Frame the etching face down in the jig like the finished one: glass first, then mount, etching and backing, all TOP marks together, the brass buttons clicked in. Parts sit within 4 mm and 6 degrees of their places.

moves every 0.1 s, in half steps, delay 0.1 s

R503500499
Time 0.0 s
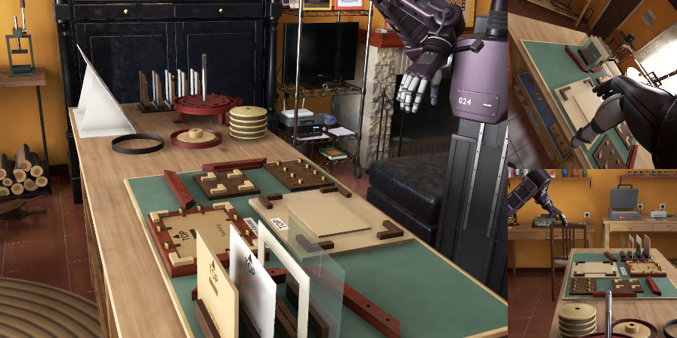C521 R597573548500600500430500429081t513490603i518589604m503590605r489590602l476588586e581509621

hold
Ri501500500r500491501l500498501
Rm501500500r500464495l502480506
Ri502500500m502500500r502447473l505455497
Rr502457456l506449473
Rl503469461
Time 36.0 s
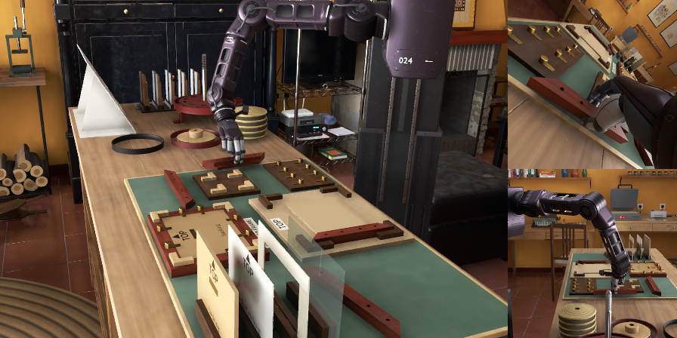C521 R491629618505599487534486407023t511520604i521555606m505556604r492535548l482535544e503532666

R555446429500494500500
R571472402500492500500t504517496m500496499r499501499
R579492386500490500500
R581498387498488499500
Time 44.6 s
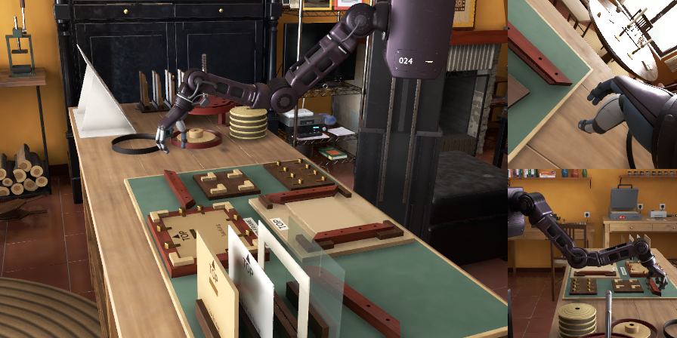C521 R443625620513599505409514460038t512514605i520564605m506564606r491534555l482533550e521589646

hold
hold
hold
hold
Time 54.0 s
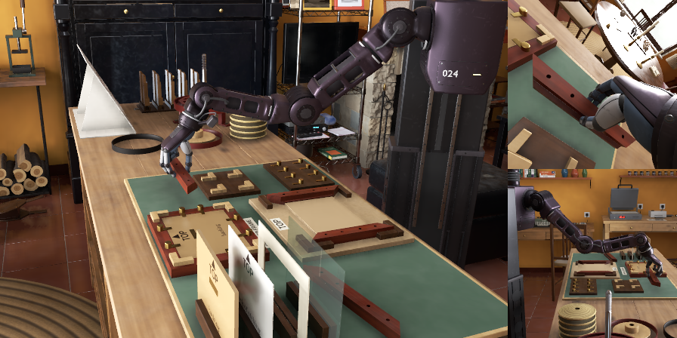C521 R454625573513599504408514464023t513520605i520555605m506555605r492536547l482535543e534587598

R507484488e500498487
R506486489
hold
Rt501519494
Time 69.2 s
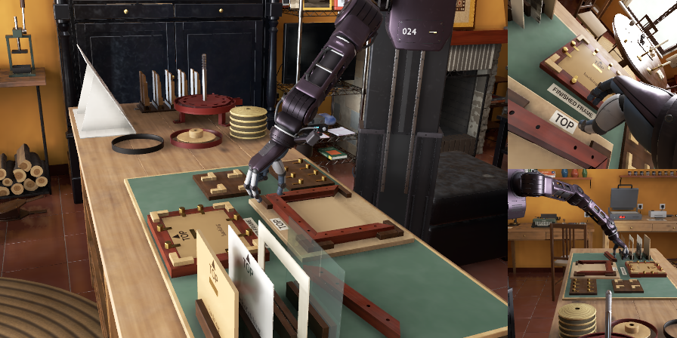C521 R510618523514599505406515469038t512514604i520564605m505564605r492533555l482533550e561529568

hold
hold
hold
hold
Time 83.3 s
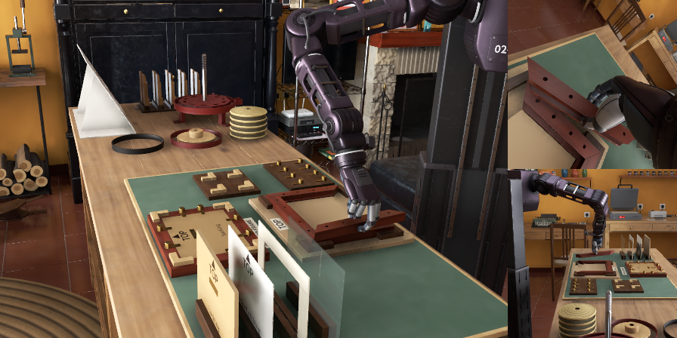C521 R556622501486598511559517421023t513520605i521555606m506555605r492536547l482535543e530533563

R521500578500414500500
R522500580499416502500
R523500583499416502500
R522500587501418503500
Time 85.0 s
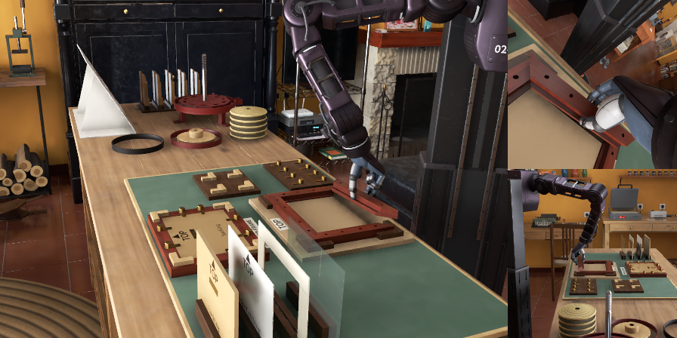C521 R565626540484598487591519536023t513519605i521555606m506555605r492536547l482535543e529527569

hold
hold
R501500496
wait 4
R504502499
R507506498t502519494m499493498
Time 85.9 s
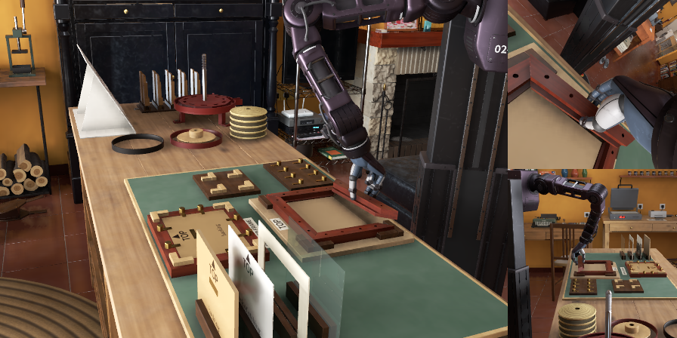C521 R565627540484598487591519536023t513519605i521555606m506555605r492536547l482535543e529528569

R508510496
R506512496498502499500
R505512498
R503510499
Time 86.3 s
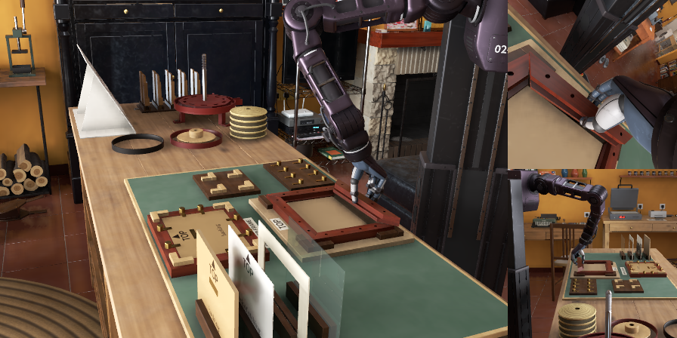C521 R566629539485598487592519535023t512520604i521555606m505555606r492536547l482535543e530530568

R501510503
R502508507500502500500
R500510511502504501500
R502510513504504501500
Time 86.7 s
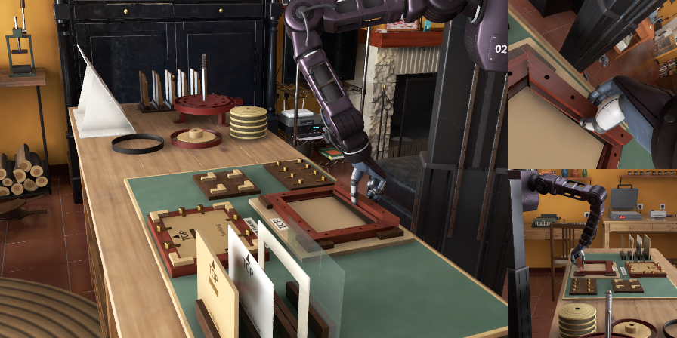C521 R566629540484598487592519534023t511518604i520553605m505554605r492536547l482535543e530530569

R500500500500500500500t505520495i499495498m500495499
hold
hold
hold
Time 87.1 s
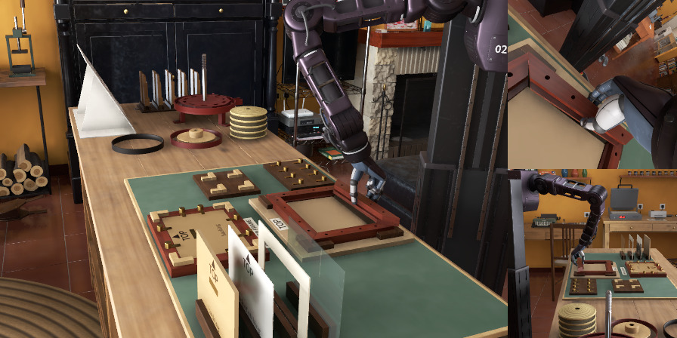C521 R566629540484598486592519534023t511519604i520555605m505555606r492536547l482535543e530530569

hold
hold
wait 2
R504500501t506519495i499492498m499493497
R504498501
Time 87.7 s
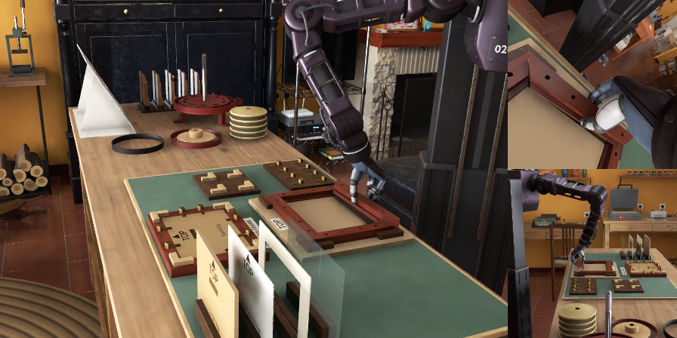C521 R566629540484598486592519534023t512519604i520555605m505555606r492536547l482535543e530530569

R502494501
R503490499
R503490499
R503490499
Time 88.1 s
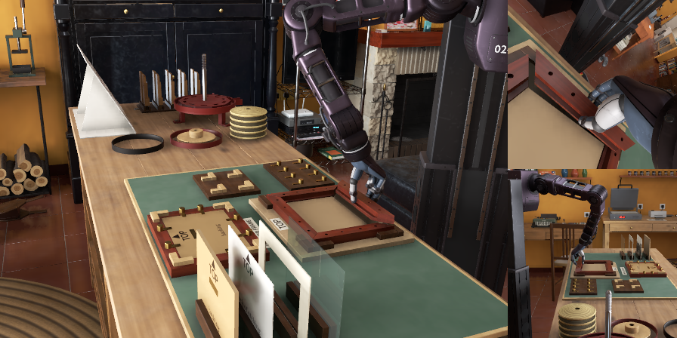C521 R566628540484598487592519534023t515519605i521555606m504555605r492536547l482535543e529529569

R503492499495502502500t501519495m500494498
R502494501490504503500
R503496503490504505500
R504496501490502503500
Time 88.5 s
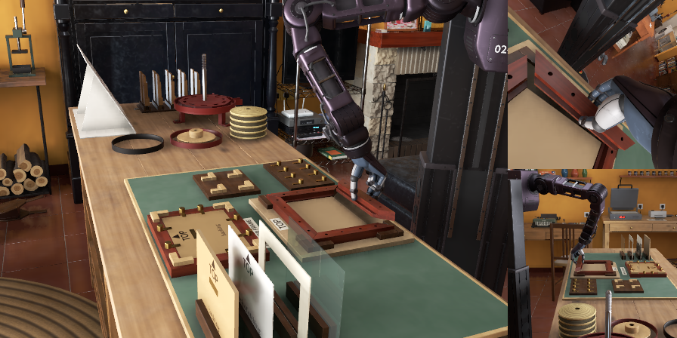C521 R566627540483597483592522531023t514519605i521555606m504555605r492536547l482535543e529526570

R504498499
Rt500519494
hold
hold
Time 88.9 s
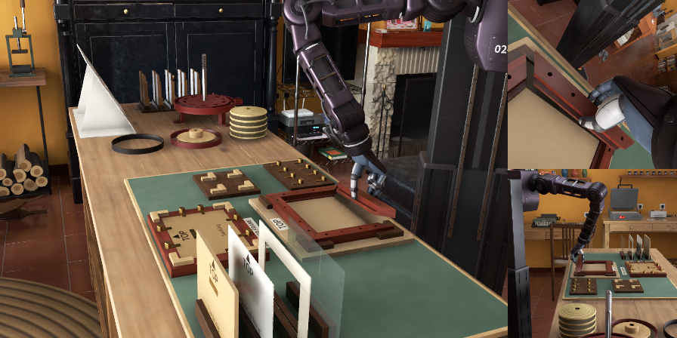C521 R566627540482596480592524530023t513520605i521555606m504555605r492536547l482535543e529526571

R503502499501498503500
R501506498502492505500
R501510496502488505500
R501512496502486505500
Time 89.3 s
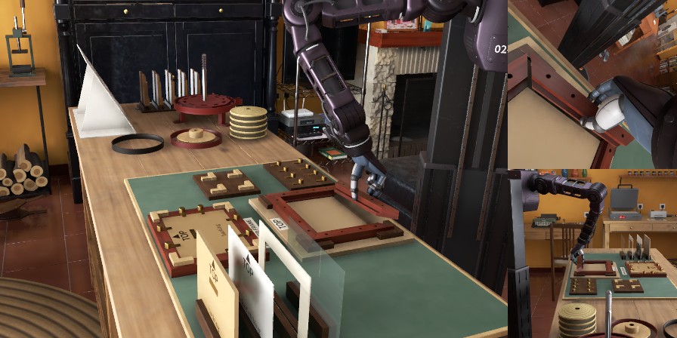C521 R566627540481596480591525533023t512520604i521555606m504556606r492536547l482535543e529528570

R501512496
R503510499
R503508503
R502506507500502500500
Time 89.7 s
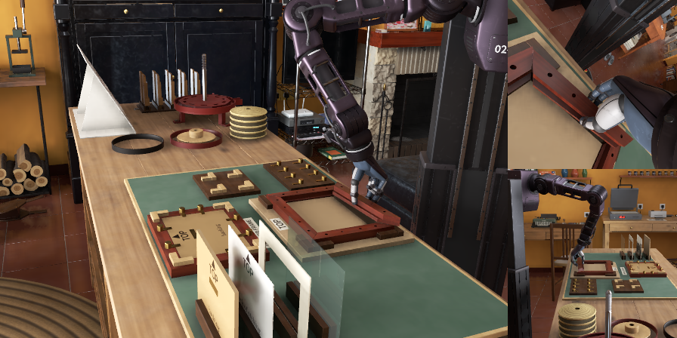C521 R566630540480596480589526538023t513520604i521555606m504556606r492536547l482535543e530530569

R503504510502504501500
R502504511504504501500
R500504511504504501500
R494502504503506503500
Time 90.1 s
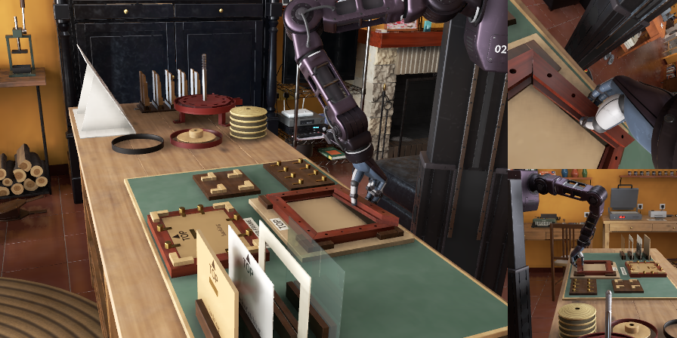C521 R566631542479596482589526536023t513520604i521556606m504556606r492536547l482535543e530530569

R492502497503506503500
R497504497508502503500
R503506497508500503500
R507506498506496502500
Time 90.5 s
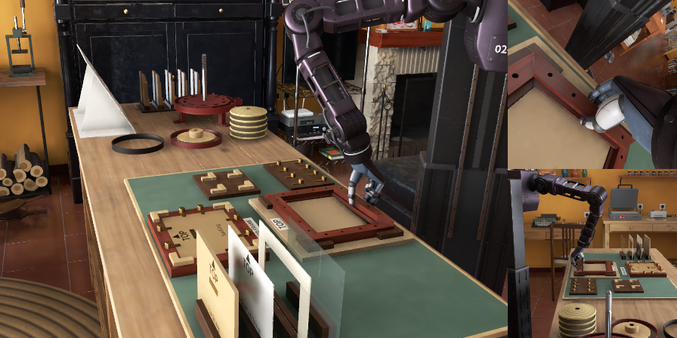C521 R565632542477596486590526535023t513520604i521556606m504556606r492536547l482535543e530531568

R511504500504496501500
R508504501503496499500
R505506498502498494500
R503506497503500492500
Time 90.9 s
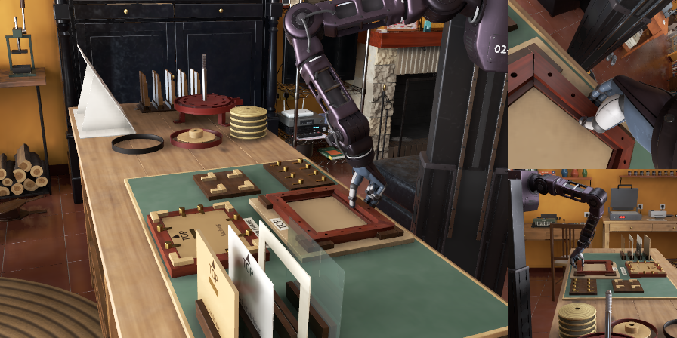C521 R566633542478597488589526537023t514519604i521555606m504555605r492536547l482535543e530533568

R501506496503500492500t500519495m501494498
hold
hold
hold
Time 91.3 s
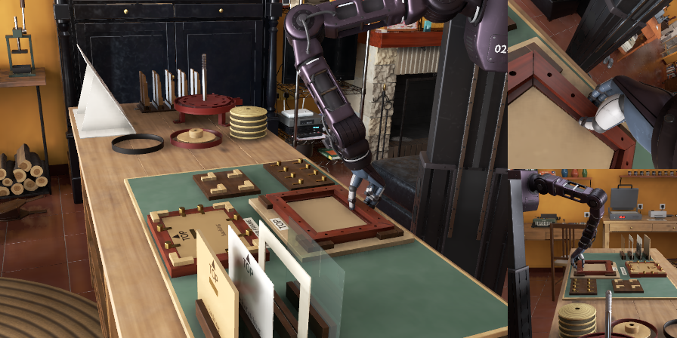C521 R566634542482598489590521537023t514518605i521554605m505554605r492536547l482535543e530534567

R501500498500500500500
hold
hold
R503500499t499519495m500495499
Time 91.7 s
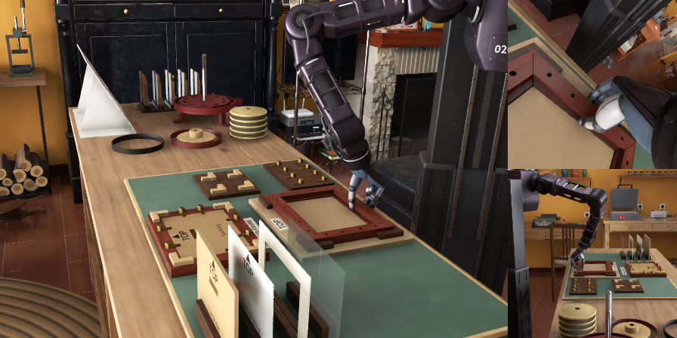C521 R566633542482598490591521537023t514519605i521554605m506554605r492536547l482535543e530534567

hold
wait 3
R503500499500500500500t499514497i499495499m500496499
Rt499504500i500498500m500499500
Rt500499500i500501500m500501500
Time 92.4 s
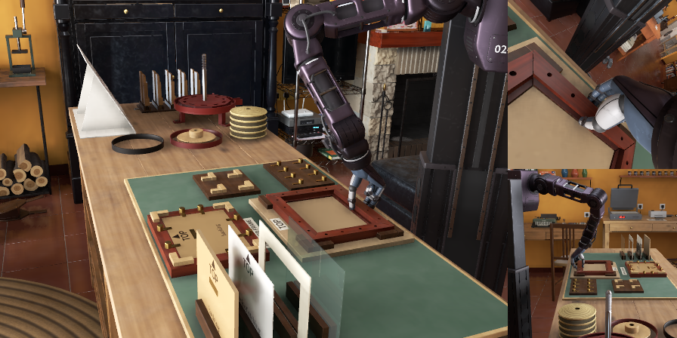C521 R566633542482598490591521537023t514519605i521554605m506555606r492536547l482535543e530533567

Rt500497500i500504500m500504500
Rt500495500i500507500m500507500
Rt500493499i500511500m500509500r500498502l500498502
Rt499498500i499512500m500509500r500499505l500498505
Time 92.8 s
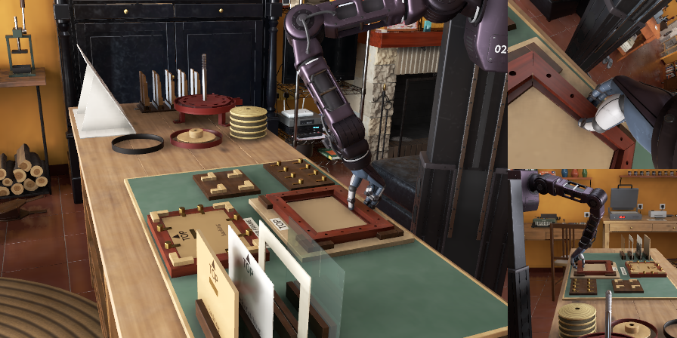C521 R566633542482598489591521537031t514515605i520557605m506558606r492536547l482535543e530533567

Ri499511500m499508500r500499504l500499503
Rt499502500i499510500m499506500l500500502
Rr500500503l500500501
hold
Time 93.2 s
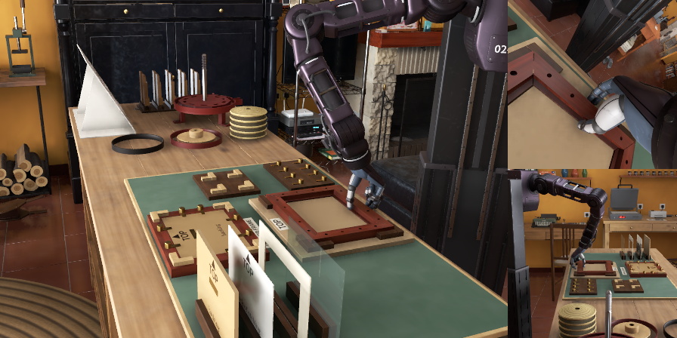C521 R565633541482598489591521537038t513514605i519564604m505565605r492534551l482533546e530533567

R503498499t500501500r500501503l500500501
R503490497499500502500i501507501r500500502l501500501
R503478499m501500500l501500501
R501468498t500505500i501494501m500493500r500499501l501500502
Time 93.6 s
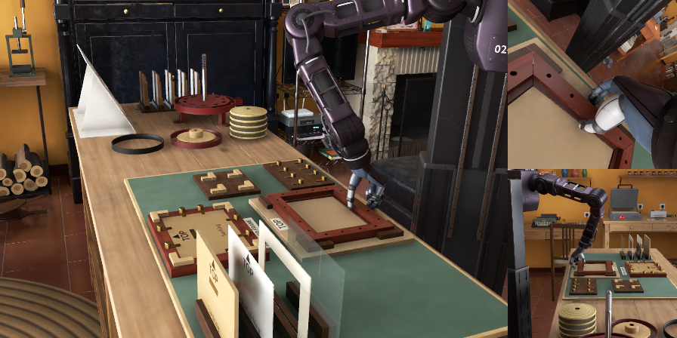C521 R566631541481598489590521537042t513515605i520571605m505567605r492534555l482533548e530532568

R493466495500508500500t500506500i500489500m500490500l500500502
R488468493501516498500i500488500m500495500
R482476491501520498500t500504500i500494500m500496500
R482486491501520498500i500499500m500499500
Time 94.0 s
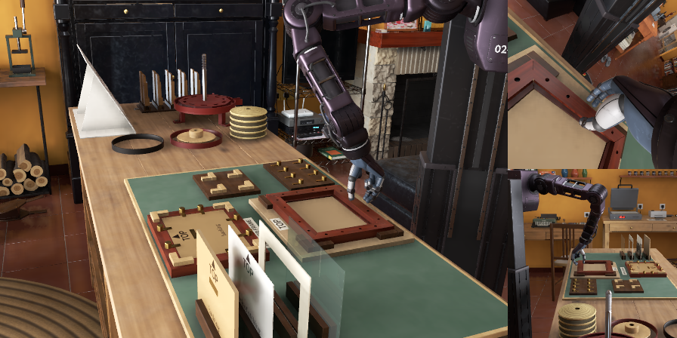C521 R564626541481598491593521531027t513520605i520559605m505559605r492534556l482533550e529526570

R490494492500514500500t500508498i499497499m500495499r500500499l500500499
R497498497t500501500i500498500m500499500r500501500l501500500
Rt500499500r500501500
Rr500500501l500500501
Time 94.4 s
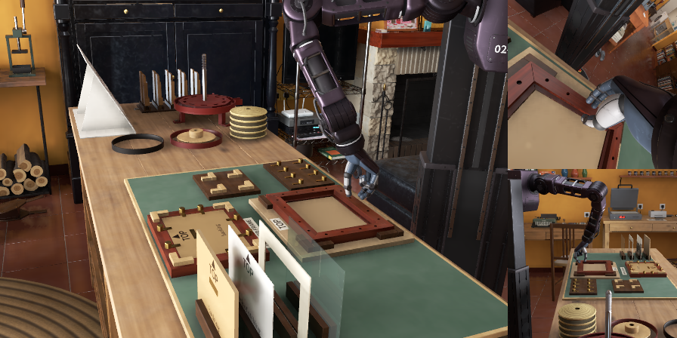C521 R561624540481598492595520523021t513523604i520557606m505557605r492534555l483533550e529525570

Rt500498500
B496498499
B487492496
B475484493
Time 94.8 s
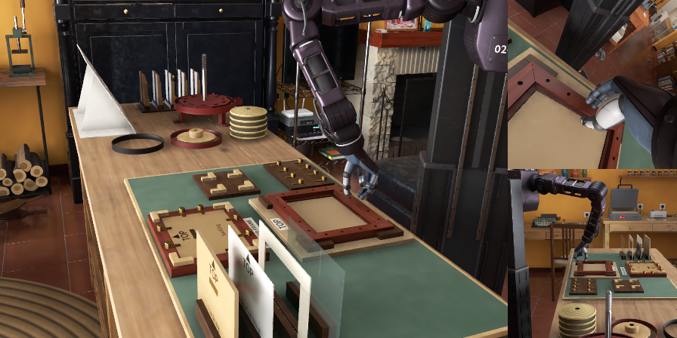C521 R561624541481598493595521523023t513522604i520557606m505557605r492534556l482533550e528525573

B464478490
B454472487
B449469485
B448469485
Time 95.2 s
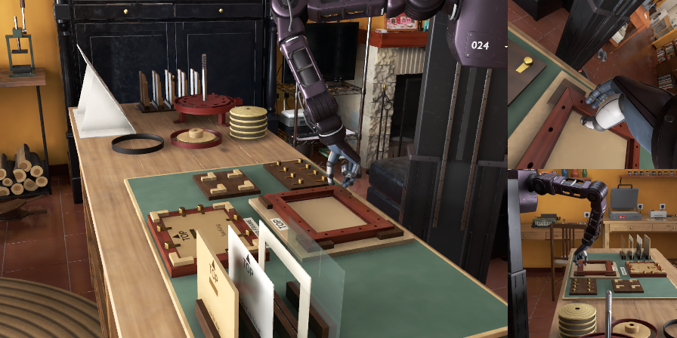C521 R551625565481598493596520520023t513522604i520557606m505557605r492534556l482533550e521525597

R504498495 B450470485
B455473487
B465478490
B476485493
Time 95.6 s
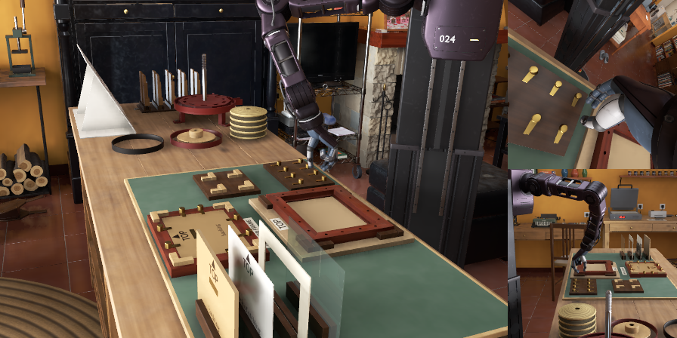C521 R543624591480598493597520516023t513522604i520557606m505557605r492534556l482533550e514525623

B488492496
hold
hold
hold
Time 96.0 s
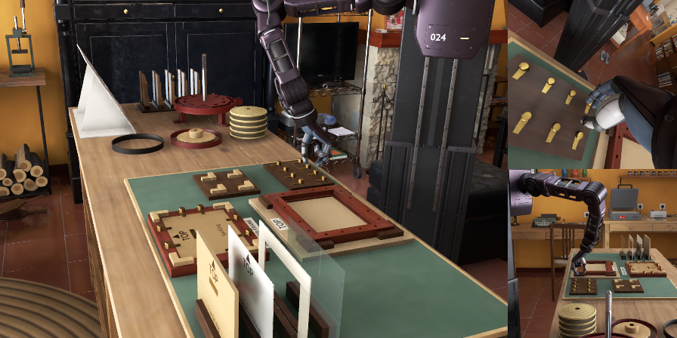C521 R542624593480598494597521515023t513522604i520557606m505557605r492534556l482533550e512525627

hold
hold
hold
hold
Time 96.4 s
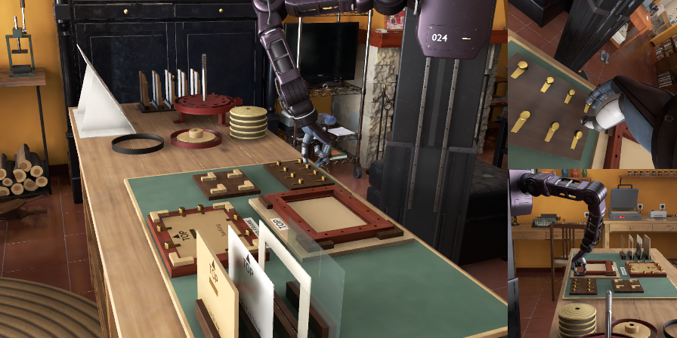C521 R542624594480598494597521515023t513522604i520557606m505557605r492534556l482533550e513525627

hold
hold
hold
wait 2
Re503504503
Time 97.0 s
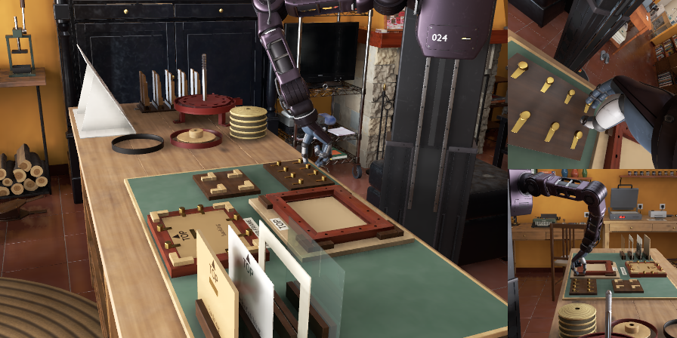C521 R542624594480598494597521515023t513522604i520557606m505557605r492534556l482533550e512525627

hold
Re502504507
Re504510512
hold
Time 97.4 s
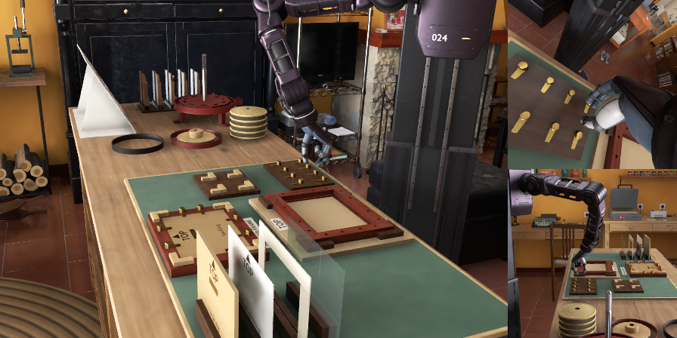C521 R542624594480598494597521515023t513522604i520557606m505557605r492534556l482533550e513526628

Re504508512
hold
Re507514517
Re509518522
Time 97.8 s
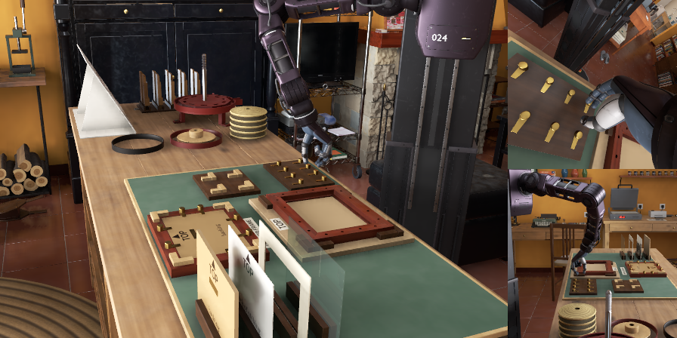C521 R542624594480598494597520515023t513522604i520557606m505557605r492534556l482533550e514527631

Re513522530
Re519532536
Re526544546
Re536556553
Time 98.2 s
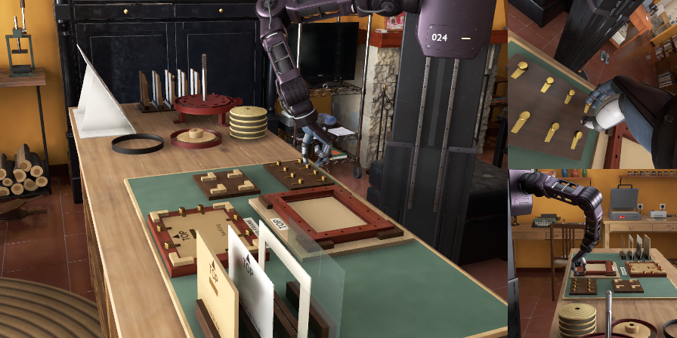C521 R542624594480598494597520515023t513522604i520557606m505557605r492534556l482533550e517534638

Re544564554
R497498497500504500500e543558545
R486496493500518500500e528534529
R471494487501534498500e515512518
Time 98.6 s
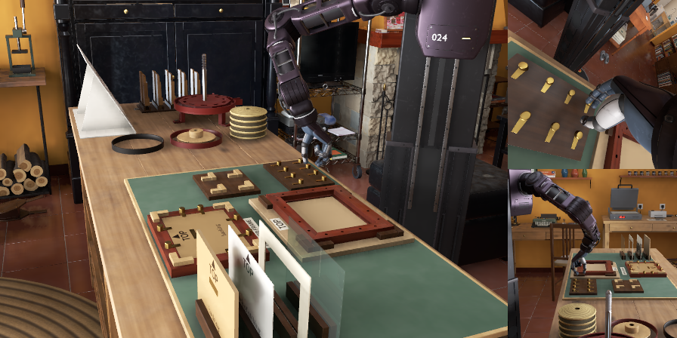C521 R541624594481598494597520513023t513522604i520557606m505557605r492534556l482533550e525544647

R457494483501552496500
R450496480501566496500
R448498479499574496500
R446498479499578496500
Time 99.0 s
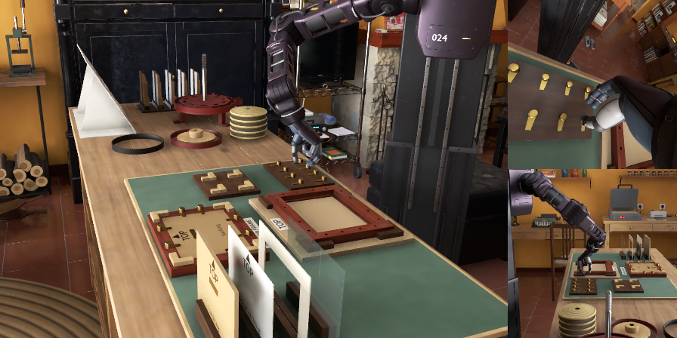C521 R533623591482598502596518477023t513522604i520557606m505557605r492534556l482533550e528546650

R445500480497580497500
R448500479497580497500
R449500482497580497500e532532518
R451498482497578497500
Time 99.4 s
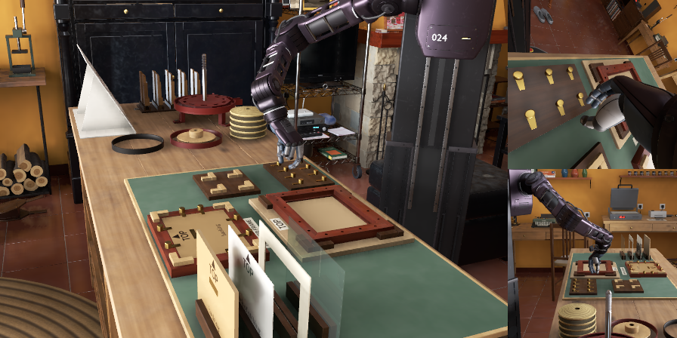C521 R522623587489599509570514430023t513522604i520557606m505557605r492534556l482533550e533550654

R451498482494580498500
R451498482494580498500
R451500482494580498500
R451500482496580501500
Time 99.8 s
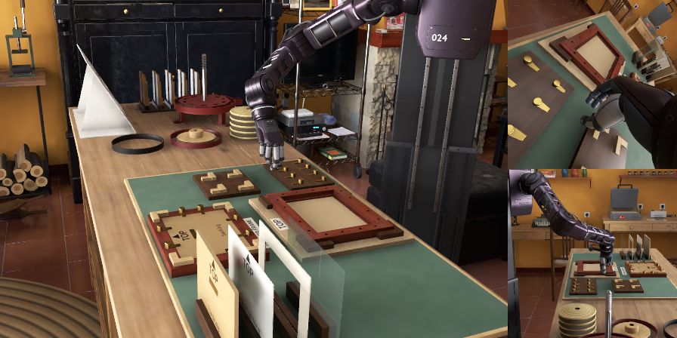C521 R512623584497599510523510403023t513522604i520557606m505557605r492534556l482533550e538555656

R451500482496580501500
R451498482493580502500
R449498482493580502500
R447498481495580502500
